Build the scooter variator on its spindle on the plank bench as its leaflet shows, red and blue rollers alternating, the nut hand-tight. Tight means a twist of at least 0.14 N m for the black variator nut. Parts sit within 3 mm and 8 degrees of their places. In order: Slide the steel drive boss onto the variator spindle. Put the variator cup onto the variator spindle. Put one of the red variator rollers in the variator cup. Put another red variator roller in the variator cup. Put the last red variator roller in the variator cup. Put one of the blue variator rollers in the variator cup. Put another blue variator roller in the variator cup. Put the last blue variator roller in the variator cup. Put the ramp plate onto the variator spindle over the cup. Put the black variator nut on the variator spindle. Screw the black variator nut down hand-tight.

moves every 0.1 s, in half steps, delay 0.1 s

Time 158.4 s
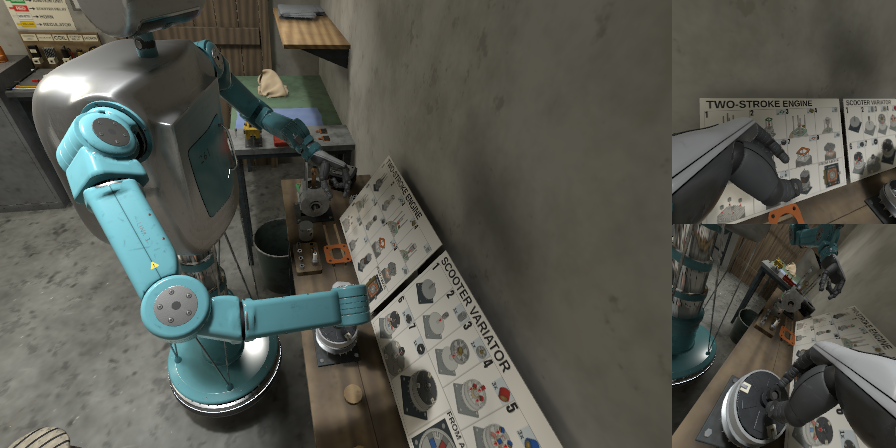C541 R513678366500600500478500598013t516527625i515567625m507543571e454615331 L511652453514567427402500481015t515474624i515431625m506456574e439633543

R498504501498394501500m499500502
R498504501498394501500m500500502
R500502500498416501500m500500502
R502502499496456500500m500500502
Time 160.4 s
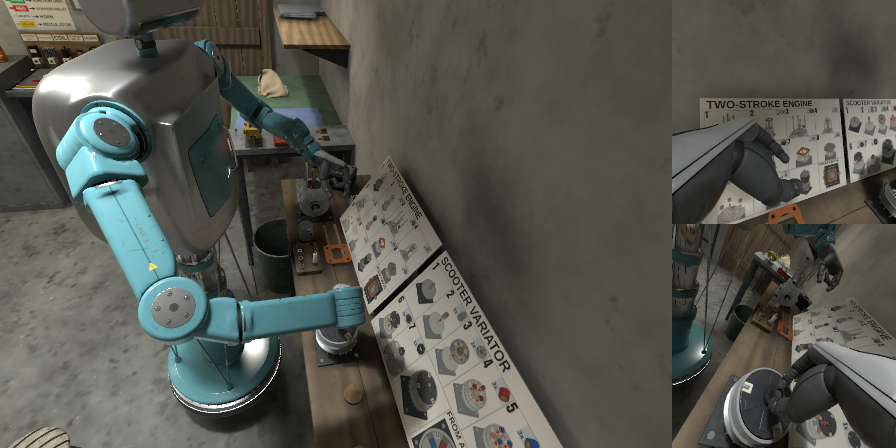C541 R512680366499600500540501592004t515533624i517562626m506544569e441616321 L511652453514567427402500481015t515474624i515431625m506456574e439633543

R500500500499588498500i501483494m500500497
R500500500500582500500
R498500501502578499500
R498500501502582499500m500500497
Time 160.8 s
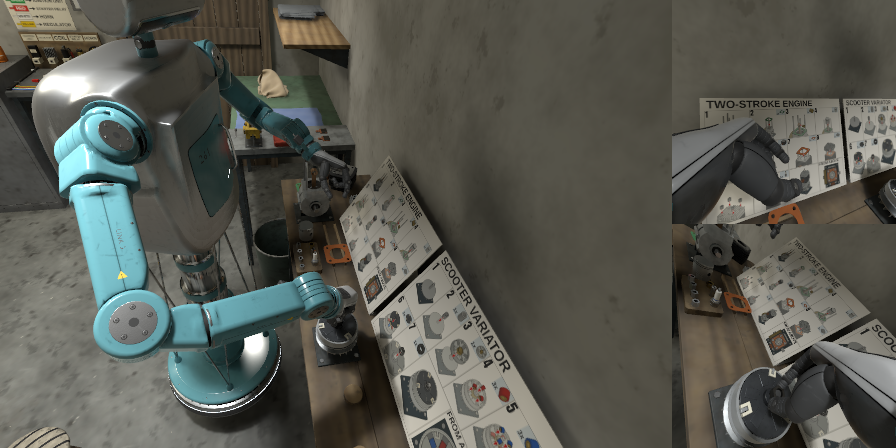C541 R512680366499600500581501559004t516533624i515562626m506544566e432616317 L511652453514567427402500481015t515474624i515431625m506456574e439633543

R500500500500590500500
R500500500499600498500
R502500499499604498500m500501499
R502500499499606498500
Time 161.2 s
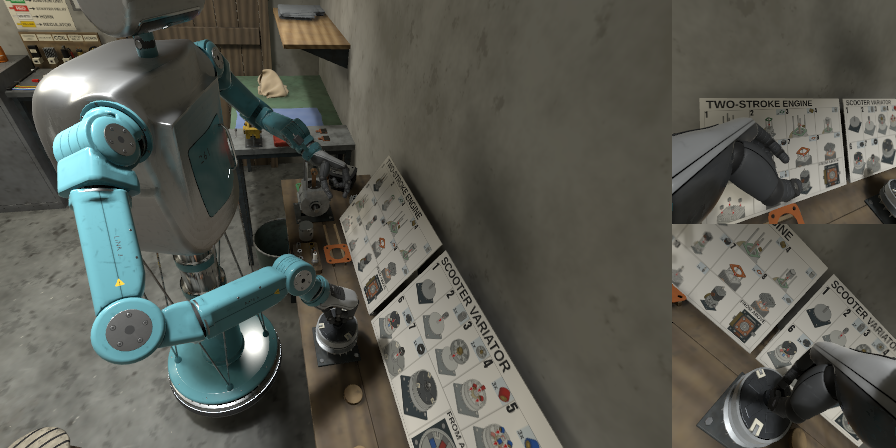C541 R512680366500600501600500497004t516533624i515562626m506544563e430627324 L511652453514567427402500481015t515474624i515431625m506456574e439633543

R502500499498598501500
R500500500498564501500
R500498500498526501500
hold
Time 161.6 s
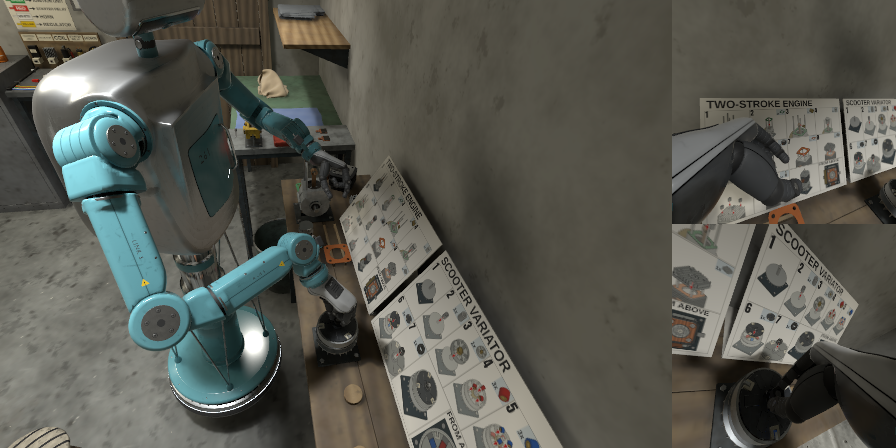C541 R512680366501600500583500445005t515533625i515561625m506545563e433635335 L511652453514567427402500481015t515474624i515431625m506456574e439633543

hold
hold
R502494499t501509498i501492498
R502490499500494500500t499500500i500499500
R502490499500458500500t500499500i500501500
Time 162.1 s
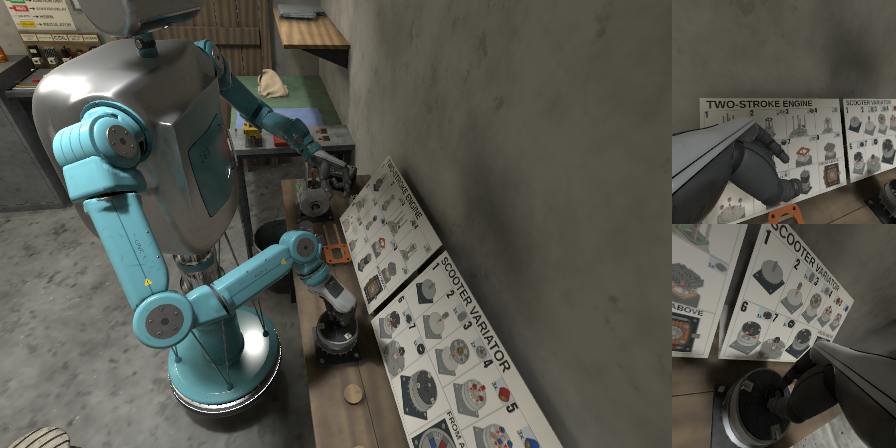C541 R512680366500600500583500445006t516532625i515561626m506545563e433635334 L511652453514567427402500481015t515474624i515431625m506456574e439633543

R500492500500420500500t500499500i500502500e480448430
R497496499500398500500t501499500i500503500
R497496499503394501500t500498500i500503500
R498496501503398501500t500496499i500504499
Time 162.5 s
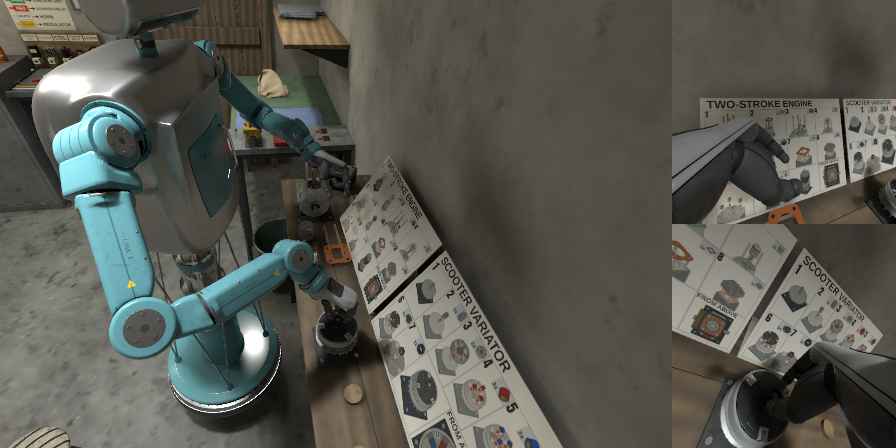C541 R512678366500600499600500507010t516529625i515564626m506545563e430623321 L511652453514567427402500481015t515474624i515431625m506456574e439633543

R500496500503406501500t500497499
R500498500503414501500i500501500m500499504
R502498499502422499500t499500500m500498507
R500500500502424499500m500499509
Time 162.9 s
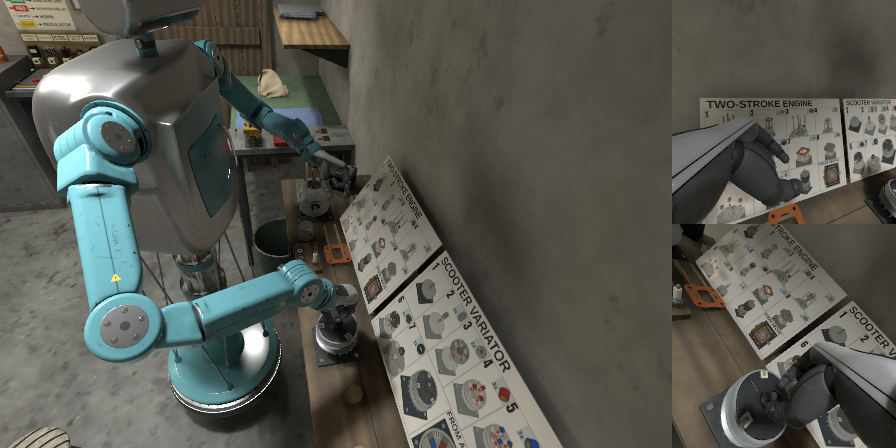C541 R512678366500600499577501564014t516526624i515567625m506543566e434614316 L511652453514567427402500481015t515474624i515431625m506456574e439633543

R500500500503420501500
R500500500501410502500m500501504
R501500502500402500500
R501500502502398499500m500500502
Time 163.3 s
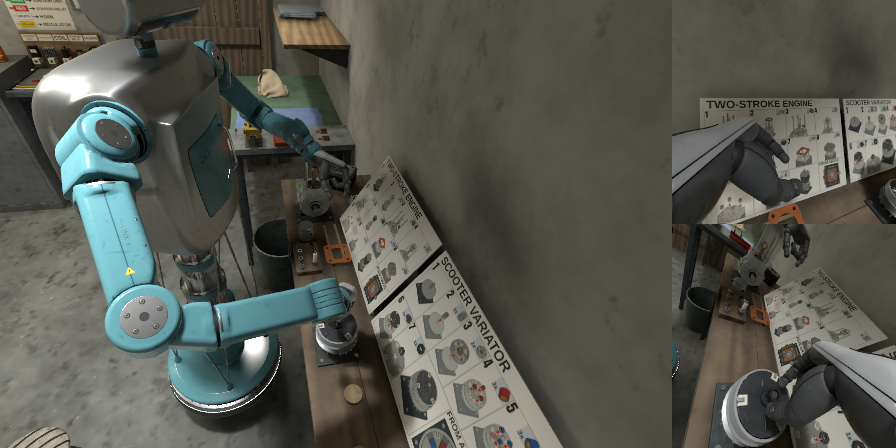C541 R512678366499600500533501594013t515527625i516566625m506543573e444614322 L511652453514567427402500481015t515474624i515431625m506456574e439633543

R501502502500394500500
R499504503500394500500
R501504502498394501500
R500504500498394501500
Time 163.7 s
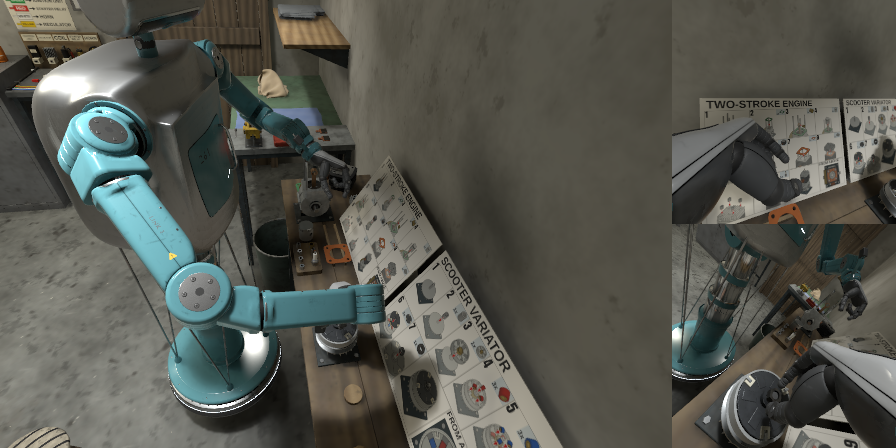C541 R512678366500600501461499592013t515527625i516566625m507543574e461613337 L511652453514567427402500481015t515474624i515431625m506456574e439633543

R500502500497400499500
R499502498496436500500
R499502498496474502500
R498502496
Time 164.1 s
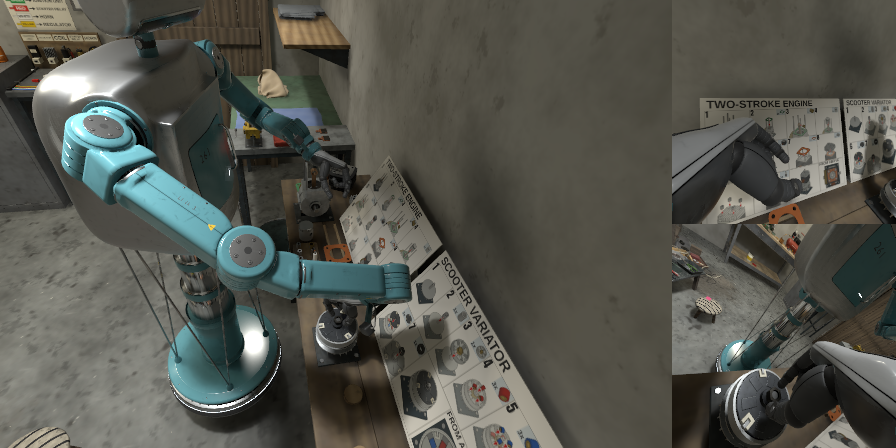C541 R512679366500600501417499556013t515527625i516566625m507543574e469610350 L511652453514567427402500481015t515474624i515431625m506456574e439633543

hold
hold
hold
R500504500t500503500i500497500
R500510500t500506500i500495500
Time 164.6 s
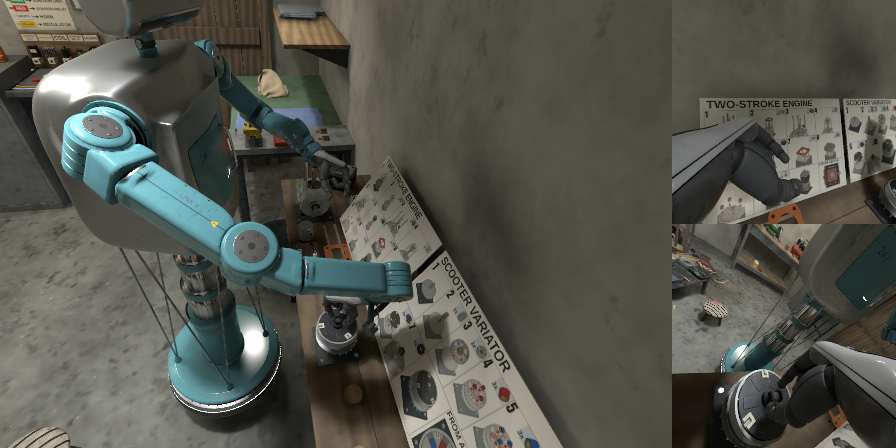C541 R512679366499600500417499556012t515527625i516566626m507543574e470610350 L511652453514567427402500481015t515474624i515431625m506456574e439633543

Ri500495500
R500504500499506498500t500505500i500494500
R500500500499540498500t500501499i500498499
R500502500500580500500t501507498i501492498m500500499e452516427
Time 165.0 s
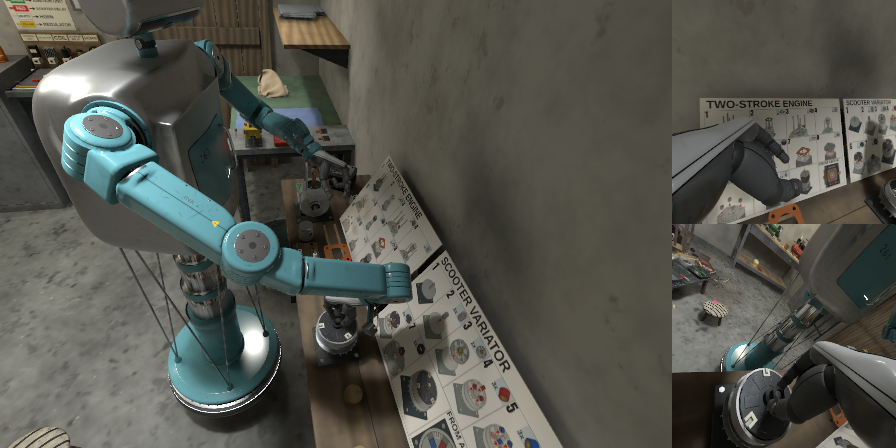C541 R512680366500600500420500559007t515531625i515562626m507543574e468611348 L511652453514567427402500481015t515474624i515431625m506456574e439633543

R499502498500600500500t501513496i502487495m500500497
R501500497502604499500t502516495i503484494
R501500497502606499500m500500497
R501500497502606499500m500500497e415508425
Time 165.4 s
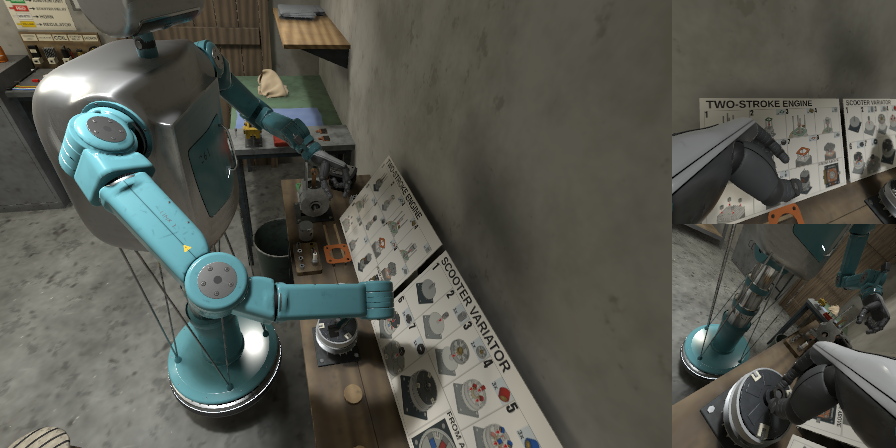C541 R512680366500600499477501597005t515533624i516561625m507543572e453616330 L511652453514567427402500481015t515474624i515431625m506456574e439633543

R499500498502606499500i502484495m500500497
R499500498502602499500m500500497
R499500498502596499500
R499500498502588499500m500500497
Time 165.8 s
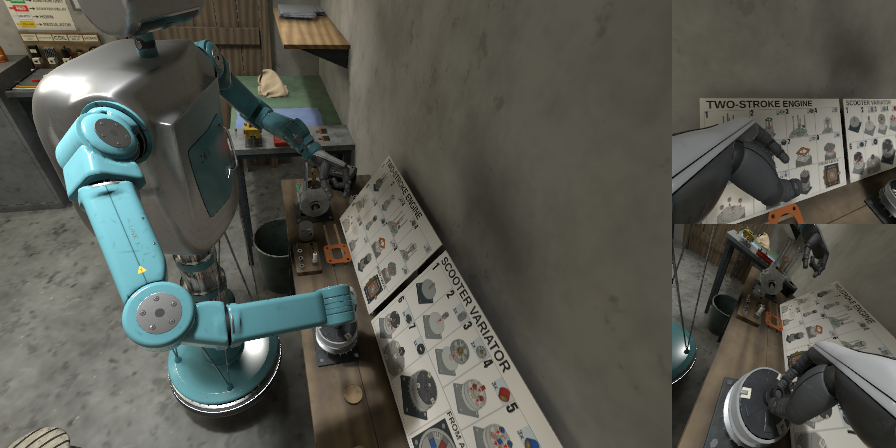C541 R512680366499600499555501583005t515533624i516562626m507543568e438615319 L511652453514567427402500481015t515474624i515431625m506456574e439633543

R499500498500580500500
R500500500500576500500
R500500500499580498500m500500497
R500500500499586498500
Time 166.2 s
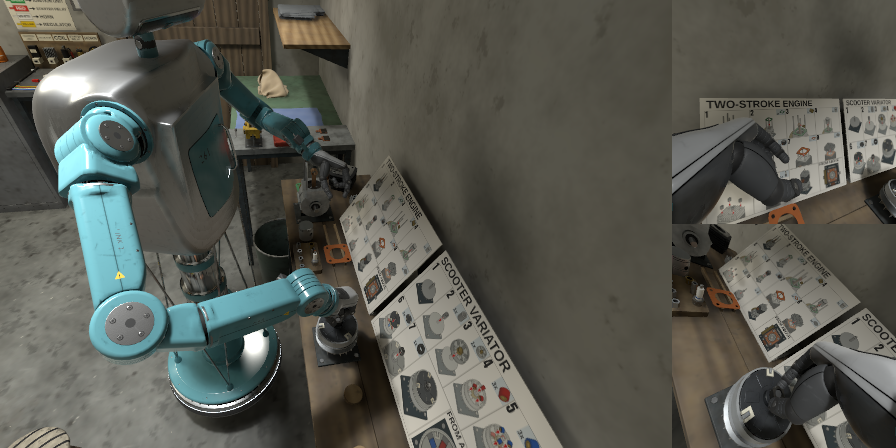C541 R512680366499600500591501541005t515533624i516561626m507543565e432617317 L511652453514567427402500481015t515474624i515431625m506456574e439633543

R500500500499596498500
R500500500500602500500m500501499
R502500499500606500500
R502500499499602498500
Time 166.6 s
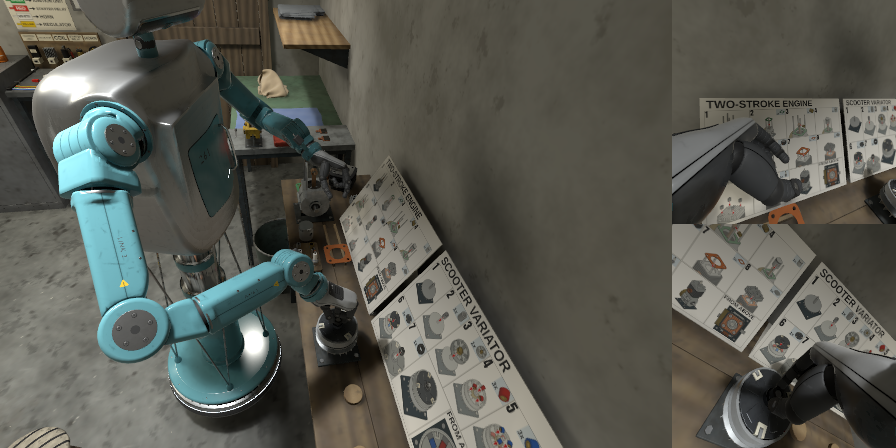C541 R512680366500600501598501481005t515533624i516561626m507544563e431629327 L511652453514567427402500481015t515474624i515431625m506456574e439633543

R500500500497568499500
R500500500498528501500
hold
hold
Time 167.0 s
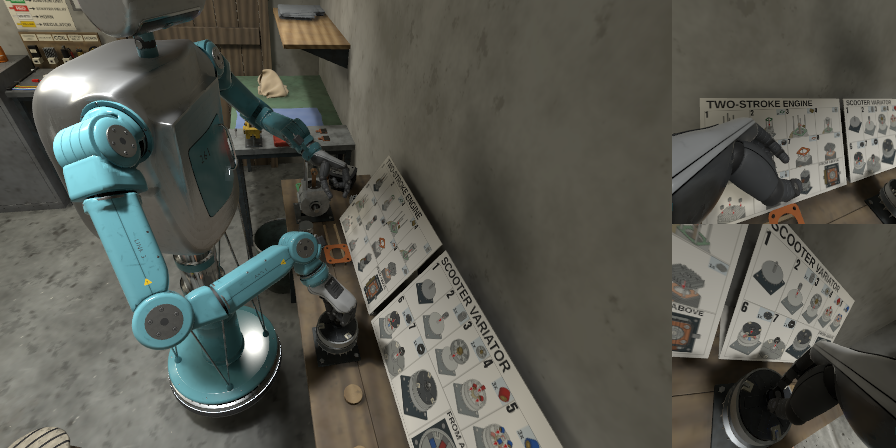C541 R512680366500600500583500444006t515532624i516561625m507544563e434634334 L511652453514567427402500481015t515474624i515431625m506456574e439633543

R500494500t502509498i501492498
R500490500500494500500t500501500i500499500
R502490499500458500500t500499500i500501500
R500492500500418500500t500499500i500501500e479448433
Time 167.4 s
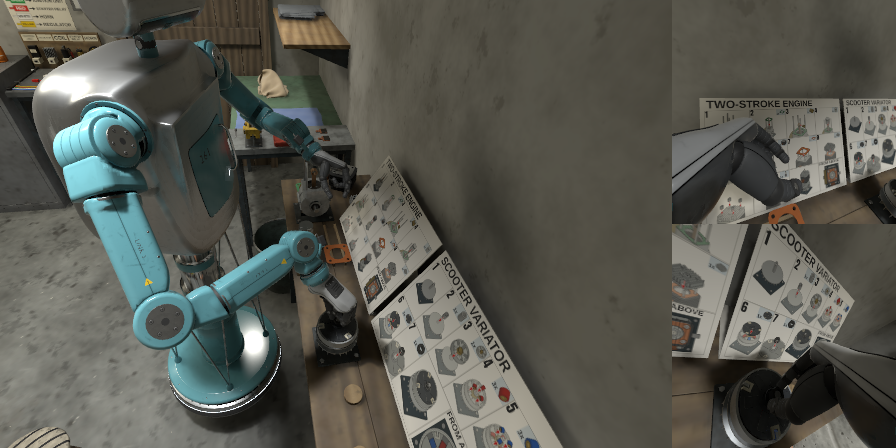C541 R513679366500600500586500448007t515531625i516561626m507544563e433632331 L511652453514567427402500481015t515474624i515431625m506456574e439633543

R497494499500398500500t500499499i500502499e478432422
R497496499501394502500t500498500i500503500
R498498501503398501500t500497500i500503500
R500498500503406501500t500498500
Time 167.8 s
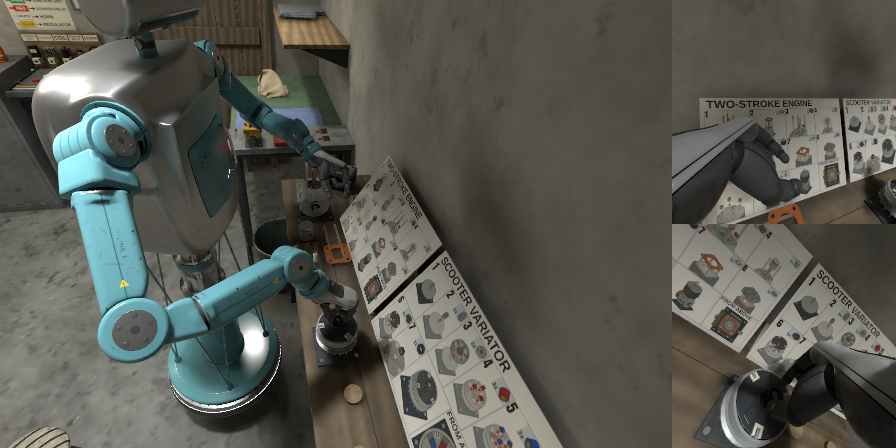C541 R512678366499600499597501525011t515528624i516565626m507544563e431619318 L511652453514567427402500481015t515474624i515431625m506456574e439634543

R500498500502416499500i500502500m500499502
R502498499502422499500i499501500m500499506
R500498500503424501500
R500498500503422501500m500500506
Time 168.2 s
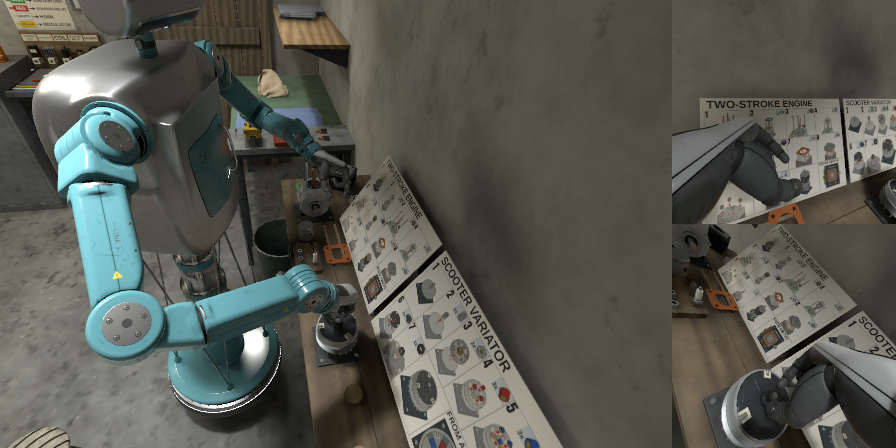C541 R512678366500600499572501569012t515527624i516566626m507543567e436613316 L511652453514567427402500481015t515474624i515431625m506456574e439634543

R500500500500412500500m500500502
R501502502500402500500m500500502
R501502502502396499500m499500502
R501502502500394500500
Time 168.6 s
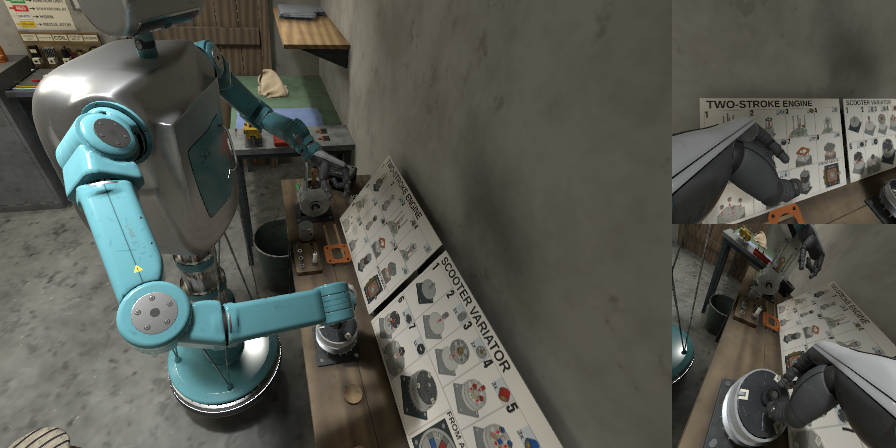C541 R512678366500600500507500600012t515528624i515566626m507543571e448614325 L511652453514567427402500481015t515474624i515431625m506456574e439634543

R501502502498392501500m500500502
R499504503498392501500m500500502
R498504501498394501500m500500502
R499504498498400501500
